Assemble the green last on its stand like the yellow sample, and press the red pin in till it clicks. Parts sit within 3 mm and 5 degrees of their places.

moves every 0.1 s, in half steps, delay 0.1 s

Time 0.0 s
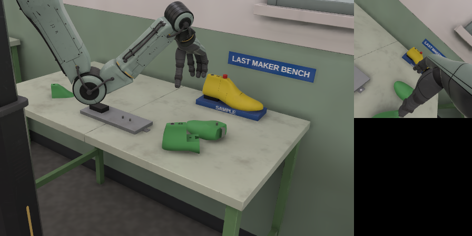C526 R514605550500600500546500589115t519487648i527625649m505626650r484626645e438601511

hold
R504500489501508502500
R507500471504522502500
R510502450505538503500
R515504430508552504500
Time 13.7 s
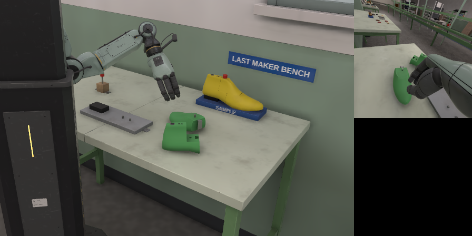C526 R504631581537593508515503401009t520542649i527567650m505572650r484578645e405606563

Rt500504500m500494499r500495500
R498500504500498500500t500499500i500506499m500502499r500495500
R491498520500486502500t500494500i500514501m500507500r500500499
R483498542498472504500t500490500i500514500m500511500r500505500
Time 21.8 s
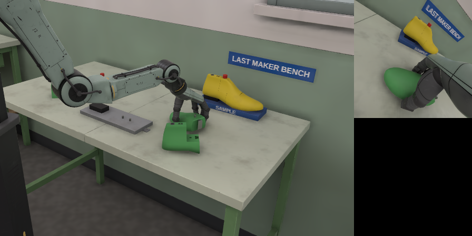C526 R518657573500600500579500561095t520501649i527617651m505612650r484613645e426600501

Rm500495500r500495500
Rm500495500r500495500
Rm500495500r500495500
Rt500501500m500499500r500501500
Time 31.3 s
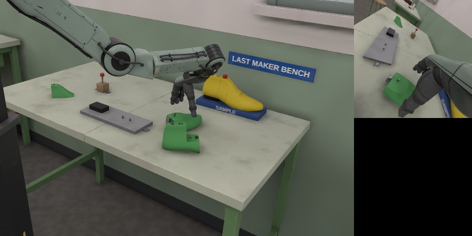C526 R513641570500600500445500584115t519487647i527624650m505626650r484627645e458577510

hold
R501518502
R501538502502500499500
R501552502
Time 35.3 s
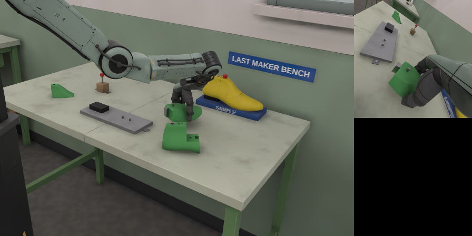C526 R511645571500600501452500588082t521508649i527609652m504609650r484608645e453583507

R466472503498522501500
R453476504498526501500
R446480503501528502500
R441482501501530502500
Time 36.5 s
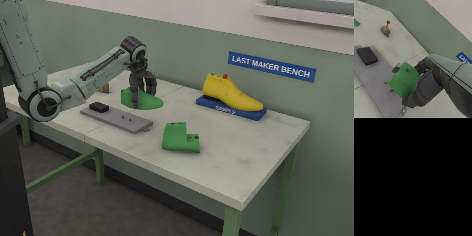C526 R465638573500600500533500594082t520508649i527609653m505609650r484607645e399608485

R447544500500534500500
R473544499500520500500
R491528500
R498512501501502502500
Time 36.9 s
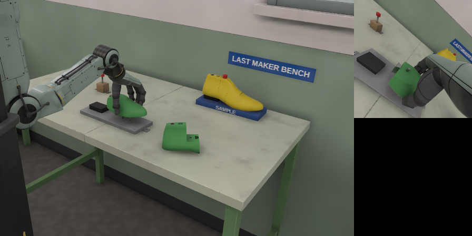C526 R456648573500600500554500584082t520508649i527609653m505609650r484608645e392609478

hold
R500496500
hold
hold
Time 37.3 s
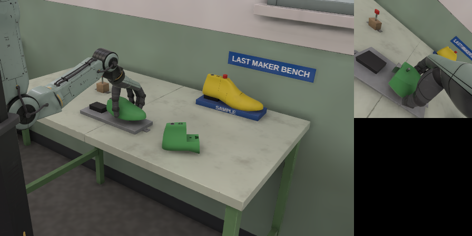C526 R456648573499600500554500584082t520508649i527609653m505609650r484608645e393609478

R500500500
R498504501499498498500
R496506500
R497508499499500498500
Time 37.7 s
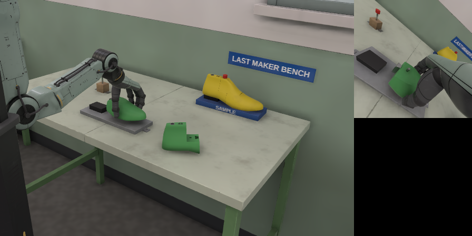C526 R455649573500600500553500585082t520508649i527609653m505609650r484608645e392609478

R499510498
R500510500
R500508500
R500506500
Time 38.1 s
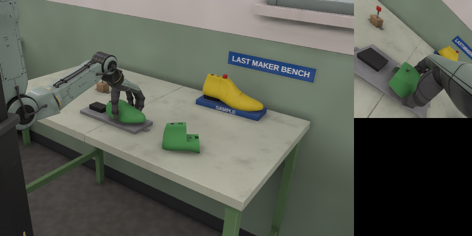C526 R455651573500600500553500585082t520508649i527609653m505609650r484608645e392609478

R500508500
R500508500
R500506500
R500504500
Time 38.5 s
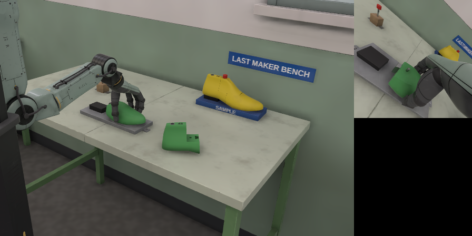C526 R455653573501600500553500585082t520508649i527609653m505609650r484607645e392609477

hold
hold
R500504500498500501500t499526498i499491501m501485499r500499500
R500502500t500508500i500498500m500496500
Rt500499500i500501500m500501500r500501500
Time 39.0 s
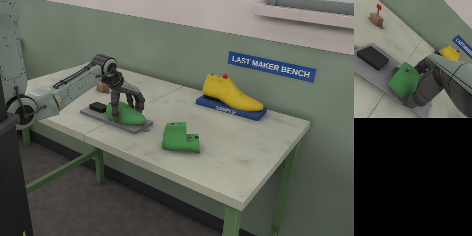C526 R455653573501600499553500585083t520507649i527609653m505609650r484608645e392609478

hold
Ri500501500m500501500r500502500
Rt499500500i500501500m500501500
Rt500497500i500503500m500503500r500504500
Rt500492500i500508499m500507500r500507500
Rt500490500i500509498r500508500
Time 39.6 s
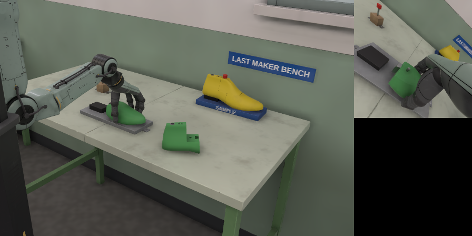C526 R455653573500600499553501585094t520502649i527615652m505614650r484613645e392609478

R500494500t500494500i500508498m501503500r500505500
R500468500t500494500i500507498m501503500r500505500
R500444500t500493499m500506500r500507500
R500438500i500503499
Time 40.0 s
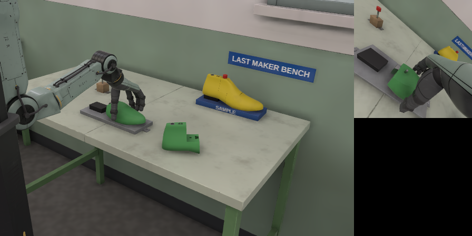C526 R455647573501600499553500585111t519492649i527623650m505620650r484621645e393609478

R500446500
R500470500
hold
hold
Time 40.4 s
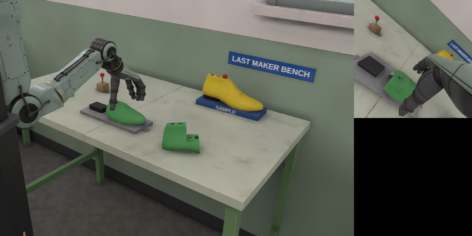C526 R455639573500600499553500585115t519489648i527624649m505624650r484624645e394609480

hold
Rr500497501
Ri502501500m501501500r500472499
Rt500499500i503501500m502501500r501437479
Rt500498500m503502500r502432449
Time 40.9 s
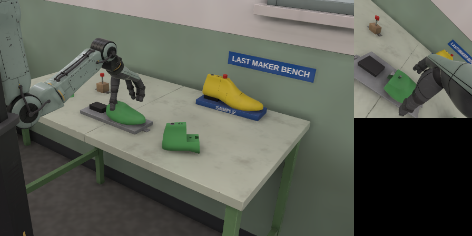C526 R455639573500600499553501585115t519488648i529625649m506624650r484592643e394609480

Rr503455442
Rr502485459
hold
Rr500500493
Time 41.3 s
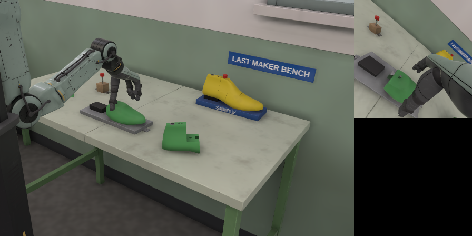C526 R455639573500600499553501585115t519487647i530624649m508626650r487548584e394609480

R505498497500498500500t500506501i500498500m500498500r500501496
R523490483499494498500t500510501i500495500m500494500r500501497
R543482464499488498500t500512501i501492500m500491500
R562476449499482498500t500511500i501493499m500490500
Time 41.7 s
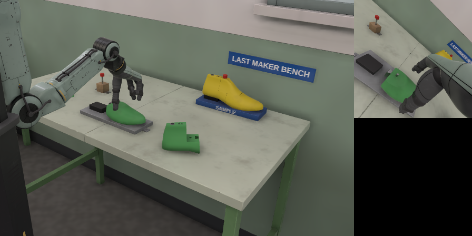C526 R462637568502600499547500588100t520498649i530615652m508619650r487549580e395609481

R577472438498478496500t500511500m500489500
R584470430499476498500t500511500i500495499m500489500
R585470427499474498500t500511500i500493500m500489500
R586472424499474498500t500511500i500490500m500489500
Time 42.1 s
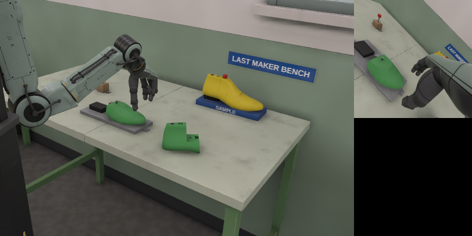C526 R478631554504600500532499595079t520510649i531609650m508607650r487549580e403608484

R588474424497474499500t500504500i500489500m500489500
R589474421497474499500t500503500i500489500m500495500
R590476423497472499500t500502500i500496500m500495500
R581492429498474496500i500496500m500496500
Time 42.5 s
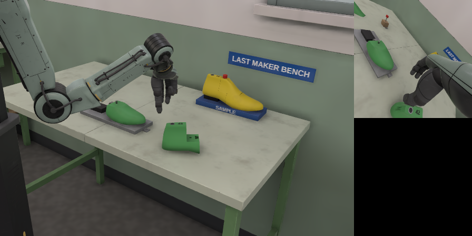C526 R498625537505600500511499599062t520516649i531596650m508597650r487549580e422604485

R569512439498478496500t500498500i500499500m500499500
R542530463498484496500t500506499i500495499m500497499r500500499
R519536484498492496500t499500500i500499500m500499500r500500499
R505526496t500503500i500498500
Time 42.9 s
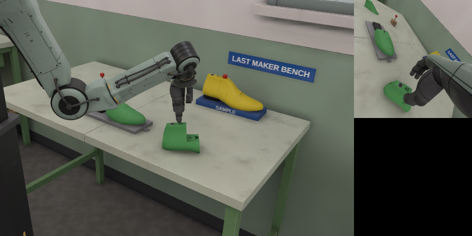C526 R509631528507600501498499600055t519519648i531593650m508593649r487549579e430601483

R500510500t500499500i500501500r500500501
R498502501r500500501
hold
R500502500t500501500i500499500m500499500
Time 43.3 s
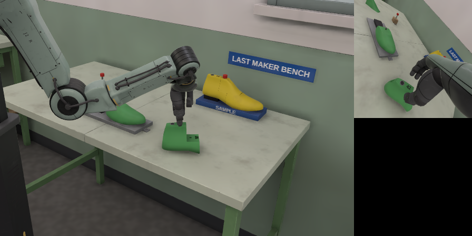C526 R508632528508600501499500600057t519518648i531594650m508594650r487549580e429601483

R500518500t500505500i500495500m500495500
R500540500498500501500
R497550499t500504500i500495500m500495500
R498544501t500504500i500496500m500495500
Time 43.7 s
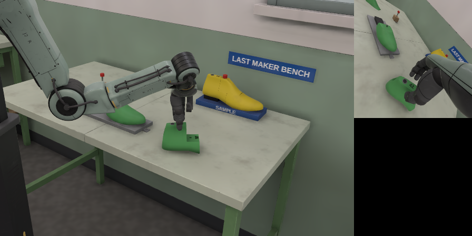C526 R508639528507600500499500600047t519523648i531589650m508589650r487549580e428602483

R500526500i500496500m500495500
R500508500t500503500i500496500m500495500
Rt500503500i500496500m500495500
Rt500504500i500496500m500495500
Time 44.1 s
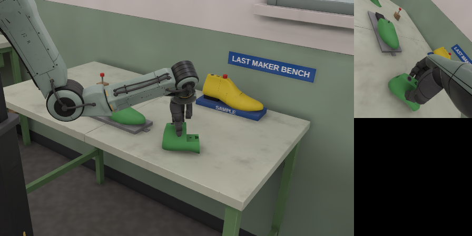C526 R508643528507600500499500600038t520526648i531584650m508582650r487549580e427602483

R500500500i500496500m500495500
Rt500499500i500496500m500495500
Ri500496500m500495500
Ri500496500m500500499
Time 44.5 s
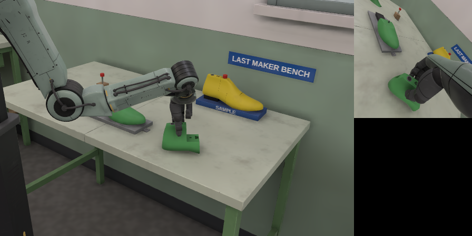C526 R508643528507600500498500600033t520526649i531578650m508577650r487549580e427602483

Ri500496500m500501499
Ri500496500
Rt501511499i499496499m500494499r500500499
Rt502526494i498489496m500487496r500500496
Rt504539487i497483493m499482492
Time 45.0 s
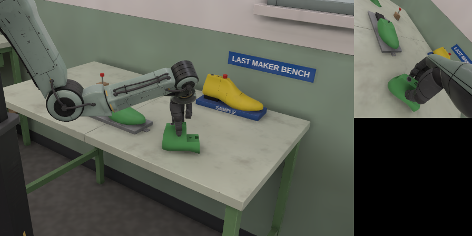C526 R508643528507600500499500600030t520528649i530576650m508576650r487549579e427602483

Rt504538486i498482493m499482492r500500496
R500498500t504539486i498481493m499481492r500500497
R502476499r500500497
R504448498r500500497
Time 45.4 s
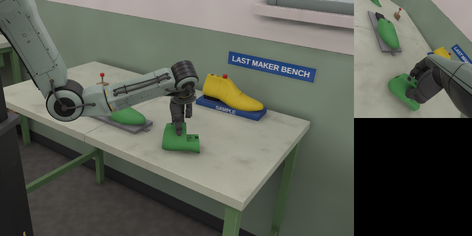C526 R508641528507600500499500600028t520529648i531575649m508576650r487549574e427602483

R487432510501504502500r500501497
R461430529501510502500
R437444549499514503500r500501497
R421458563500518504500
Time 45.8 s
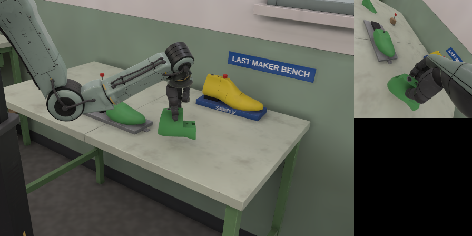C526 R501627534506600499505500600028t520529648i531575649m508576650r487550571e424603485

R412468568500518504500r500501497
R413470569501518502500
R415472568501518502500
R418474569502518504500i497482494r500501499
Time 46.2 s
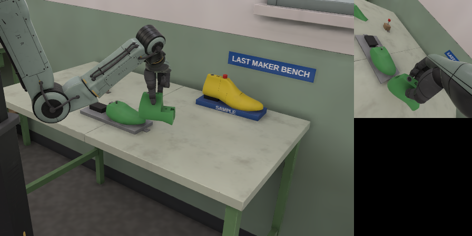C526 R482621549504600498520501598028t520529648i531575649m508576650r487551568e412607487

R417476572503518501500
R417476572503516501500
R418478569501516502500
R419478569501516502500
